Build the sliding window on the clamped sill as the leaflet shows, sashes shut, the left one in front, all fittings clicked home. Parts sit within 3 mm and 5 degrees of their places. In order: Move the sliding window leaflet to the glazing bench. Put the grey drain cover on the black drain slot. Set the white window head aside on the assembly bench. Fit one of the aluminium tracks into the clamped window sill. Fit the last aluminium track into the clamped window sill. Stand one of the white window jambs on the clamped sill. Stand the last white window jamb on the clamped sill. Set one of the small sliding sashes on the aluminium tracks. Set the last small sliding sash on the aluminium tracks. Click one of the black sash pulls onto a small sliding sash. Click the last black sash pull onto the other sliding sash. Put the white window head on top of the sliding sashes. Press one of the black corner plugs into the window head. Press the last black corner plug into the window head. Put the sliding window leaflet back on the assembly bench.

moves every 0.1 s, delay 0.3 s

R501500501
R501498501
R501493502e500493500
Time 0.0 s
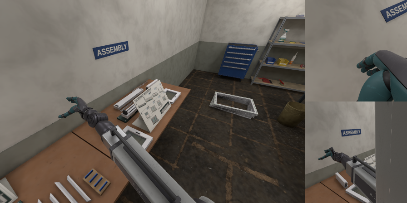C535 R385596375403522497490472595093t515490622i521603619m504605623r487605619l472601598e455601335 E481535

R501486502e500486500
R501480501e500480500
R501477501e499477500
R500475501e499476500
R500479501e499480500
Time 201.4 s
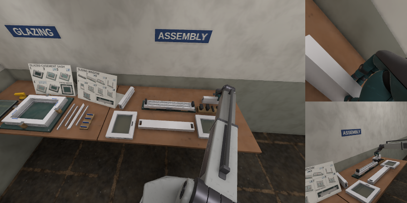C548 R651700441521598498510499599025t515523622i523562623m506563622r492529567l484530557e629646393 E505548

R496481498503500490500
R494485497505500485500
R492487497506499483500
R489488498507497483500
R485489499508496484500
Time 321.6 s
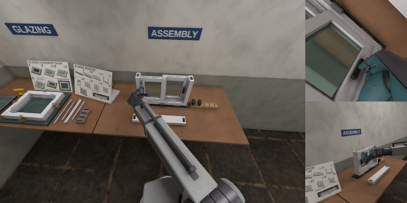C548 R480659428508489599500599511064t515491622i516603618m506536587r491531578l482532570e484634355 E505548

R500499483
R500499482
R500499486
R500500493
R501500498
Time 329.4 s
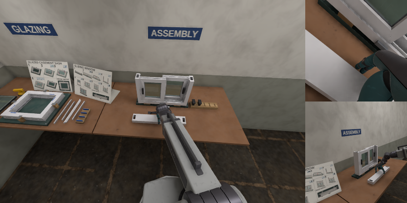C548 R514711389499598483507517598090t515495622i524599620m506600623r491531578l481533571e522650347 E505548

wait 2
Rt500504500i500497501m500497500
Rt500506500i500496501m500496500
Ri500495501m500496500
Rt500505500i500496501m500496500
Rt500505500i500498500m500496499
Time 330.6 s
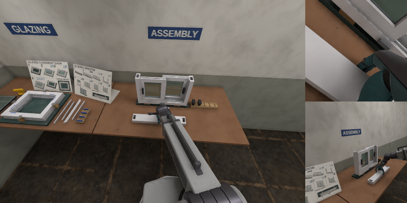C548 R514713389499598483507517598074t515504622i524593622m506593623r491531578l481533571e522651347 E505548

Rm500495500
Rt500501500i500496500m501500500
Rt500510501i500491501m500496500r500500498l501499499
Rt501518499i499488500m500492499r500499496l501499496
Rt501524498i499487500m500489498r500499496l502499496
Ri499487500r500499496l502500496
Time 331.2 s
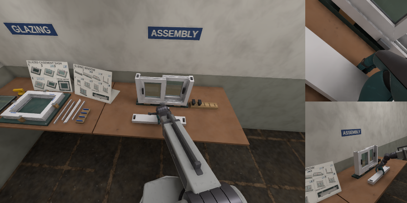C548 R514713389499598483507517598069t515502622i524586623m506587623r491531578l481533571e522651347 E505548

Rt501523498i499485500m500488499r500499496l502500496
Rr500499496l501499496
Rr500499496l501499496
Rr500499496l501499496
Rr500499496l501500497
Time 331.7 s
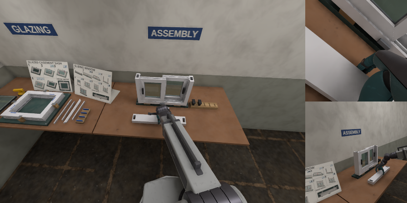C548 R514713389499599483507517598066t515505622i524586623m506586623r492530573l483531564e522651347 E505548

R500497501r500499496l500500497
R500490500500500499500r500499496
R501482500
R502476501r500500497l500501499
R503467504
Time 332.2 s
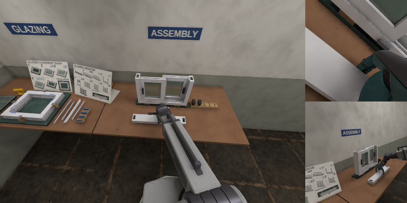C548 R514712389499599483507517598066t515505623i524585623m507586623r492528568l483530558e522651347 E505548

R503458506499501499500
R504451508498502499500
R505449509498502499500r500501498
R506447510498502499500
R505447510498502499500
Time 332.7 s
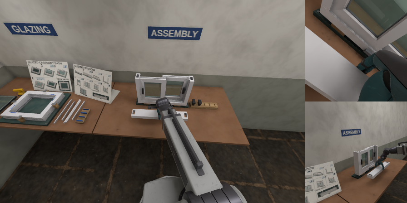C548 R515695391500598482508518598066t515505623i524585623m507586623r492528565l483531557e522638348 E505548

R505447511498501500500
R505448512498500500500
R504448514498499500500
R503448516497498500500
R503450519497497500500
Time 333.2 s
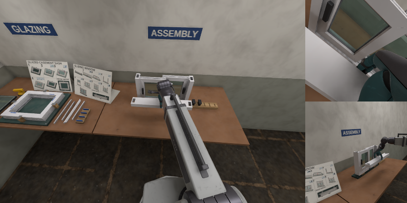C548 R517666396501598479511521597066t515505623i524585623m507586623r492529564l483531556e522615354 E505548

R503452524499496501500
R503455529500497501500
R504458534500497501500
R506465539501498502500
R508472544502500502500
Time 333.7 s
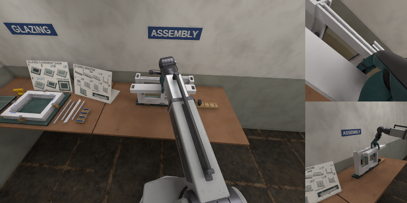C548 R518638406502597476506524597066t515505623i524585623m507586623r492529564l483531556e524591366 E505548

R509482546504502502500
R511495544504503501500
R509507534503502501500
R505514519503501501500
R503513507
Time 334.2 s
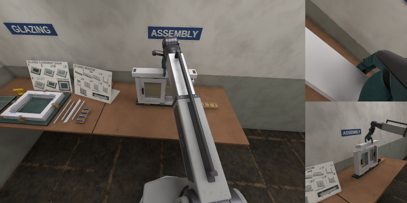C548 R521623429499598479505521598066t515505623i524585623m507586623r492529564l483531556e527576387 E505548

R502506501501501500500t502523497m499489498
hold
hold
hold
hold
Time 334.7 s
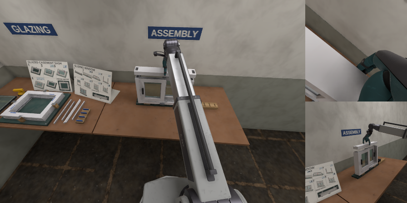C548 R523629437498598482507518598066t515505623i524585623m506586623r492529564l483531556e529580395 E505548

R501499499
hold
hold
hold
R502503500
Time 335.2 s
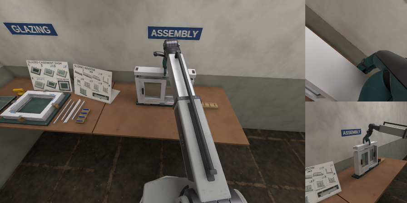C548 R523629437498598482507518598066t516505623i524586623m506586623r492529564l483531556e528580394 E505548

R502508500
R502509500501499500500
R501508500
R501507500
R501506500
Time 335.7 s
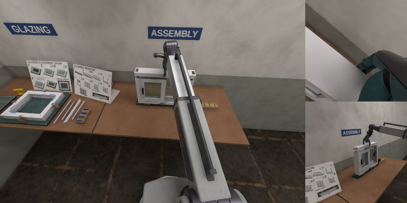C548 R523631437498598482507518598066t516505623i524586623m506586623r492529564l483531556e529582394 E505548

R501505500
R501504500
hold
hold
R502499501t500522497
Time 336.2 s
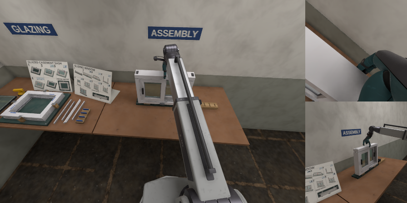C548 R523636437498598483506517598066t516505623i524586623m506586623r492529564l483531556e529586394 E505548

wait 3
R501499500t500511499i500492500m500494499
Rt501500500i500499500m500499500r500500501
Rt500499500i500501500m500501500r500500499
R501499500t500499500r500500499
Rt500499500i500501500m500501500r500500499
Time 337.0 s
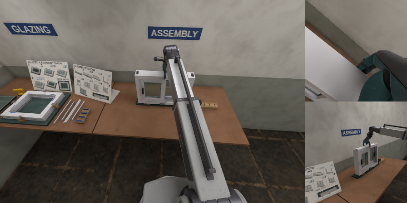C548 R523636437498598483506517598067t516505623i524587623m506587623r492529564l483531556e529587394 E505548

Rt500499500
Rt500495500i500505500m500505500r500500501
Rt500494500i500508499m500508500r499501507l499501504
R501500500t500492499i500510498m500511500r499501506l500500506
Rt500496499r499502509l500500510
Rr500501507l500501507
Rr500501503
Rr500501503l500501502
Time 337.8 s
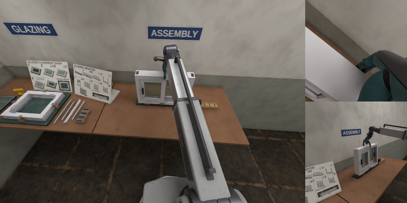C548 R523636437498598483506517598084t515497622i524596622m506596623r492529569l482532560e529587394 E505548

Rl500500502
Rl500500502
Rl500500503
hold
R501495500t500497500i500503499m500503499
R501488500
R501483500m500502500
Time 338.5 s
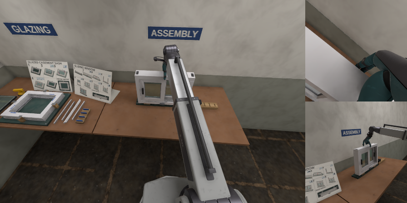C548 R523636437498598483506517598090t515495622i524599621m506600623r491532578l482532569e529587394 E505548

R501482500
R501487500
R501494500
hold
hold
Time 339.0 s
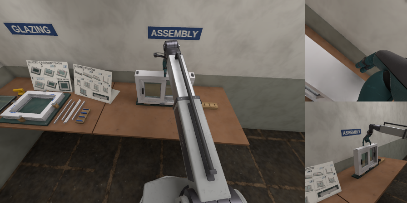C548 R523629437498599483506517598093t515492622i524602620m506603623r492532578l482532570e529581394 E505548

R508494503501500500500t500505500i500497501m500497500
R516488505503499499500t500508500i499494502m500493500
R528486507506498498500t500511500i499491502m500490500
R538488509509497497500t499511500i500490502m500489500
R546489510511496496500t499505500i500492502m500495500
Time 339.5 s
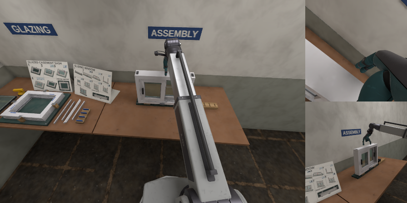C548 R525626438499599484506516599091t516495622i524600620m506601623r492532578l482532570e530579394 E505548

R549490510511496496500t500504500m500495500
R551492509512496495500i500495501m500498500
R551493507512497494500t501517499i499489500m500491499r500499497l501500498
R552495505512498494500t500499500i500501500m500499500r500499500l500500501
R552498504512498494500t500506500i500499500m500496500r500500499l500500501
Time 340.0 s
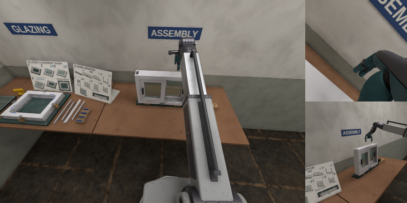C548 R548620443505600502500498600068t515506622i524588623m506590623r492532578l482532570e546577391 E505548

R551504502511498495500t499492500i501506499m500503500r500500501
R550512501509499497500i500503500
R544524500506500499500t500495500
R538534498503501500500i500501500
R531541496499502501500
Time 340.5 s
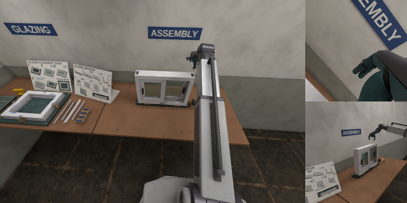C548 R576620446515596524494477597061t515511622i524586623m506586623r492531578l482532570e568582384 E505548

R525544495497502503500
R522546493495502503500
R520548492494502503500
R518548491494503504500
R516548490493503504500
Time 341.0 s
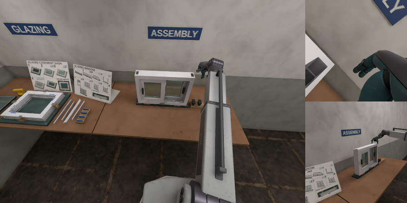C548 R594640444513596525497476597066t515507622i524588623m506588623r492531578l482532570e584599381 E505548

R514547489493502504500
R513548488493502504500
R512548486493502503500
R510548486493502503500
R508546488494502504500
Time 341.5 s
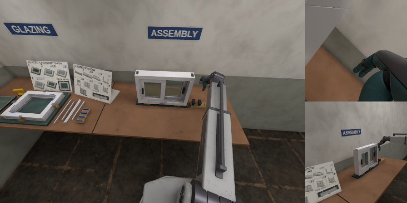C548 R603667438506599512503488599066t515507622i524588623m506588623r492531578l482532570e593619381 E505548

R506541490495501503500
R504532493496501501500
R502521496498501501500
R501511498
hold
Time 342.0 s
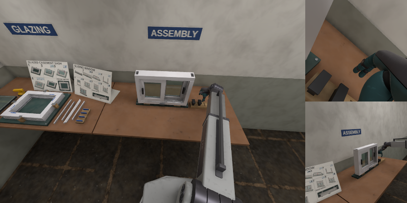C548 R607692431500600501506499600066t515507622i524588623m506588623r492531578l482532570e599637380 E505548

hold
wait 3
R499500501
hold
R500500501
hold
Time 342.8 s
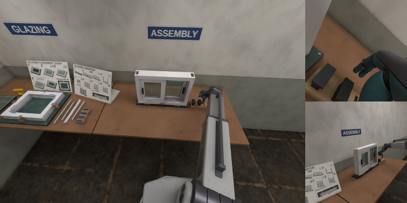C548 R608696430500600500507500600066t515507622i524588623m506588623r492531578l482532570e600642379 E505548

hold
R500505501
R499509501
R499511500500501499500
R500511500
R500509500
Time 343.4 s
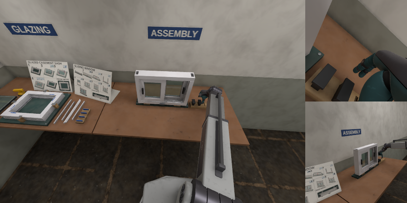C548 R607697430500600500507500600066t515507622i524588623m506588623r492531578l482532570e600643380 E505548

R501506500
R501504500
hold
hold
hold
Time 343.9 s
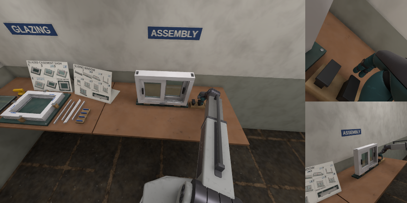C548 R607702430500600500508500600066t515507622i524588623m506588623r492531578l482532570e599647379 E505548

Rt500503500i500496500m500496500
Rt500505500i500495500m500495500
Ri500495500m500495500
Ri500495500m500495500
R500500501t500502500i500495500m500495500
Rt500502500i500495500m500495500
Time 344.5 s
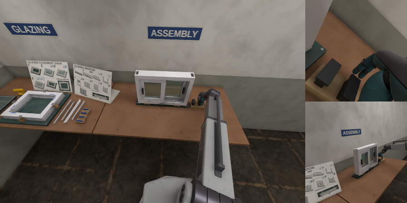C548 R607703430500600500508500600058t515511622i524584623m506584623r492531578l482532570e599647379 E505548

Rt500503500i500495500m500495500
R500500500t500503500i500495500m500495500
Rt500499500i500495500m500495500
Rt500503500i500499500m500499500r500500499
Rt500509499i500497500m500498499r500499497l501500498
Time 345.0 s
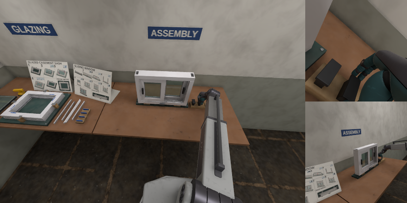C548 R607703430500600500508500600048t515514622i524577623m506577623r492531578l482532570e599647380 E505548

Rt501514498i499495500m500496499r500499496l501499496
Rm500495499r500499496l502499496
Rt501514498i499491499m500491499r500499496l502499496
Rm500491498r500499496l502500496
Rr500499496l501499496
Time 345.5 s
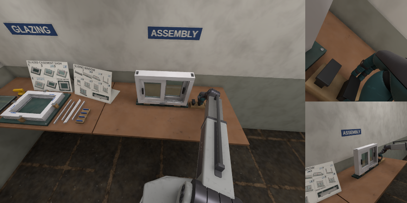C548 R607703430500600500508500600046t515515622i524576623m506577623r492530576l482531567e599647380 E505548

Rr500499496l501499496
R500497500m500493498r500499496l500499497
R500492500r500499496l500500498
R500489500r500499496l500501498
R501487500
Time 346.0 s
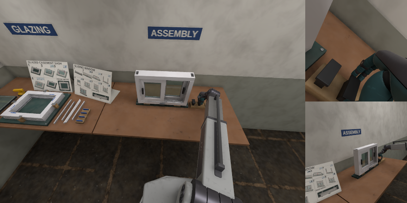C548 R607702430500600500508500600045t515515622i524575623m506575623r492529571l484530561e599647380 E505548

R501487500r500500496l500501499
R500487500
R499484501
R498479501
R495471500500500501500
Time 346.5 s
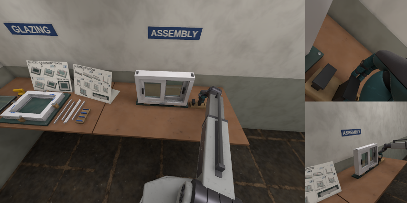C548 R607696430501600500508500600045t515515622i524575623m506575623r492528566l483531557e599642379 E505548

R490462500
R486457500499499501500
R484455500
R483454501
R483453501499499500500
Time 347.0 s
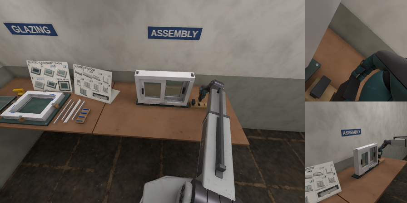C548 R604680430500600500507500600045t515515622i524575623m506575623r492528565l483531557e597630379 E505548

R486453501499499498500
R488452502500499497500
R490452503501499497500
R492451503501499497500
R491452502501499497500
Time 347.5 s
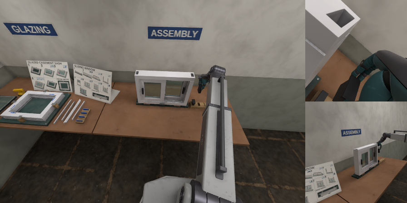C548 R595654430502600499506501600045t515515622i524575623m506575623r492528565l483531557e589608379 E505548

R489452502501500497500
R486454503501500498500
R480457503
R474463504500500503500
R470472504499501505500
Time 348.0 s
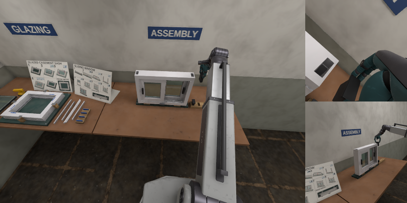C548 R589627431508600501505498600045t515515622i524575623m506575623r492528565l483531557e582585379 E505548

R473486504499501505500
R483502503499501504500
R492508502499500503500
R498505501
hold
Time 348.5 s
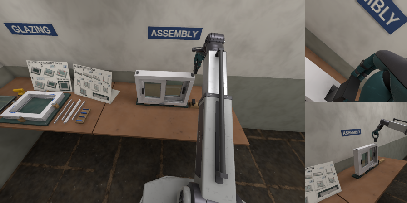C548 R575612433502600501506499600045t515515622i524575623m506575623r492528565l483531557e572570382 E505548

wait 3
R502501501
hold
R501500500
hold
hold
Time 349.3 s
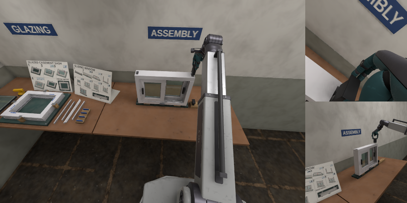C548 R574614433500600500506500600045t515515622i524575623m506575623r492528565l483531557e571572382 E505548

R500503501
R500506502
R500507502
R501506501
R501505501
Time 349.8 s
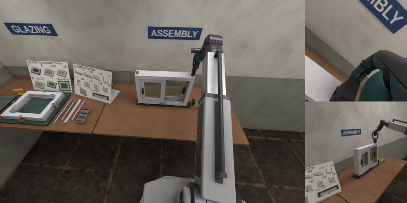C548 R574615433500600500506500600045t515515622i524575623m506575623r492528565l483531557e571572382 E505548

R501505501
R500506501
R500506500
hold
hold
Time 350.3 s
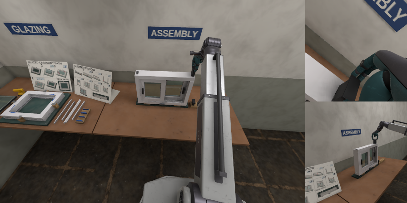C548 R574618434500600500506500600045t515515622i524575623m506575623r492528565l483531557e571575382 E505548

R501500501
hold
R501501500
R501505500
R501509500
R500510499
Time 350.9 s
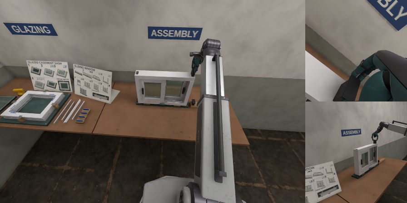C548 R574620434500600500506500600045t515515622i524575623m506575623r492528565l483531557e571577382 E505548

R500509499
R501508500t502515497i500493499r500501498l501500500
R501507500
R501507500
R500508501
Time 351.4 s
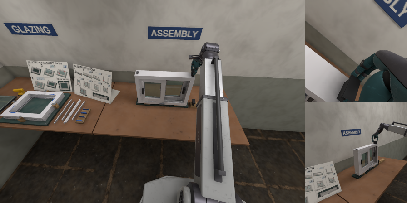C548 R574624433500600500506500600045t515515622i524575623m506575623r492528565l483531557e571580382 E505548

R500508501
R501508501
hold
hold
R500500500
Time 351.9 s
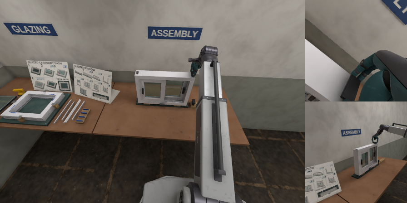C548 R574629433500600500506500600045t516515622i524575623m507575623r492529565l484531557e571584382 E505548

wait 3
Rt500507499i500496500m499497499
Rt500499500i500499500m500499500r500500501
Ri500501500m500501500r500500501
Rr500500499
Rt500499500i500501500m500501500r500500499
Ri500501500m500501500
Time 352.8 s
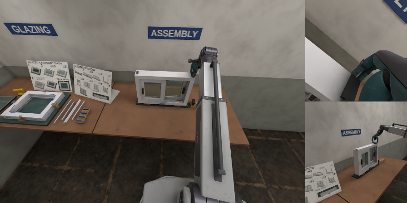C548 R574629433500600500506500600048t516513622i524576623m506576623r493529565l484531557e571585382 E505548

Rt500495500i500505500m500505500r499500500l500500501
Rt500493500i500510500m500509500r499500504l500499505
Rt499495500m500509500r499502509l499500508
Rt499499500l499500506
Ri499501500m500502500r500502506l499502508
Rr500501504l500502507
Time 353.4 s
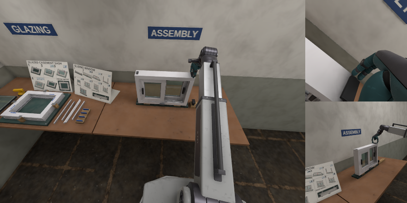C548 R574629433500600500506500600058t516509622i524582623m506582623r492529567l483531558e571585382 E505548

Rr500501503
hold
hold
R501495504l500500501
R501490507
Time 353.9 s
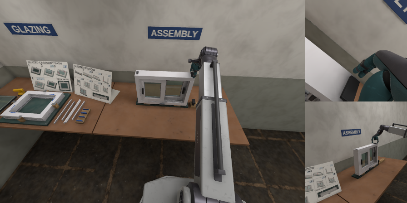C548 R574629433500600500506500600064t515508622i523587623m506587623r492531578l482532569e571585382 E505548

R501490511
R502494515
R502498517
R502502516
R501506511
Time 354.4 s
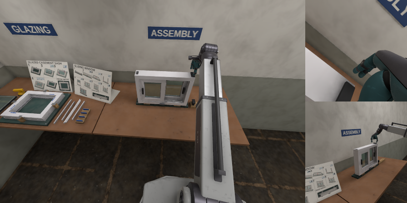C548 R574626437500600500506500600064t515508622i523587623m506587623r492532578l482532570e571582384 E505548

R501508507
R501508503
R501509501
R501512501t500502500
R501514502
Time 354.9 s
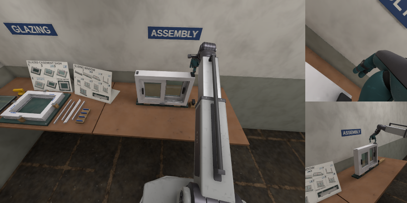C548 R574627443500600500506500600065t515507622i523587623m506587623r492532578l482532570e572583391 E505548

R501514502
R501513503
R501508503
R501501502t499501501
R500494501t499501500
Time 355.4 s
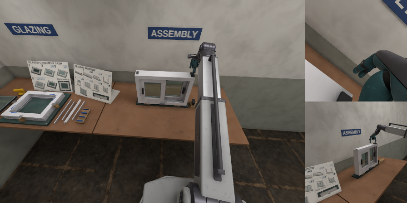C548 R575628443500600498506502600064t515508622i523587623m506587623r492532578l482532570e572584394 E505548

R500487499t499502500
R500484498
R501486499
R501493501t500499500
R501498501
